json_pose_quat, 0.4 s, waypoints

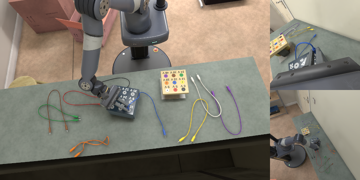R 571 -107 131, 47 70 -54, 83 -56 0, 9. Base. Camera 811 -22 968, -36 -4 -93, 9 99 -8
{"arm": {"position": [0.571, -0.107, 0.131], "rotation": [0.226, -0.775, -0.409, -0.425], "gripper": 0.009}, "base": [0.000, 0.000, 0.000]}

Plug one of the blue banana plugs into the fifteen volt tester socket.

{"arm": {"position": [0.570, -0.106, 0.122], "rotation": [0.228, -0.773, -0.410, -0.427], "gripper": 0.000}}
